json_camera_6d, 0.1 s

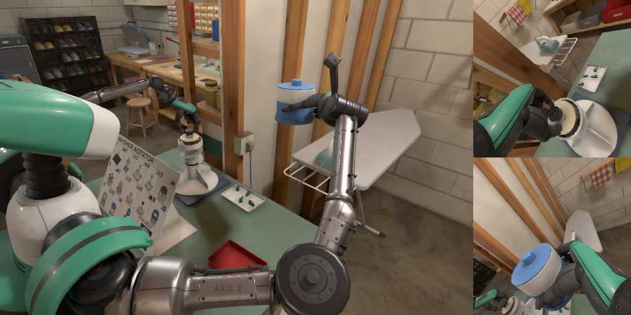R 173 -143 755, -60 -4 80, 76 -31 57, 91, tips 15 -10 124, 20 96 126, 3 96 126, -13 93 122, -28 94 107. L -194 -113 1133, -1 86 50, -96 12 -23, 23, tips 14 -21 124, 15 -73 125, 7 -44 71, -10 -41 63, -22 -40 55. Base. Camera 738, 0 -87 -50
{"right": {"position": [0.173, -0.143, 0.755], "rotation": [-0.223, -0.951, -0.212, 0.765, -0.306, 0.567], "gripper": 0.091, "thumb": [0.015, -0.010, 0.124], "index": [0.020, 0.096, 0.126], "middle": [0.003, 0.096, 0.126], "ring": [-0.013, 0.093, 0.122], "little": [-0.028, 0.094, 0.107]}, "left": {"position": [-0.194, -0.113, 1.133], "rotation": [0.263, 0.489, -0.832, -0.965, 0.121, -0.234], "gripper": 0.023, "thumb": [0.014, -0.021, 0.124], "index": [0.015, -0.073, 0.125], "middle": [0.007, -0.044, 0.071], "ring": [-0.010, -0.041, 0.063], "little": [-0.022, -0.040, 0.055]}, "base": [0.000, 0.000, 0.000]}

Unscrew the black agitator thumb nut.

{"right": {"position": [0.173, -0.143, 0.755], "rotation": [-0.222, -0.951, -0.213, 0.765, -0.305, 0.567], "gripper": 0.077, "thumb": [0.015, 0.024, 0.128], "index": [0.020, 0.076, 0.127], "middle": [0.004, 0.083, 0.126], "ring": [-0.012, 0.089, 0.123], "little": [-0.028, 0.095, 0.107]}, "left": {"position": [-0.193, -0.114, 1.134], "rotation": [-0.184, 0.487, -0.854, -0.983, -0.101, 0.154], "gripper": 0.021, "thumb": [0.015, -0.023, 0.124], "index": [0.015, -0.070, 0.125], "middle": [0.007, -0.044, 0.074], "ring": [-0.010, -0.041, 0.065], "little": [-0.021, -0.039, 0.059]}, "base": [0.000, 0.000, 0.000]}
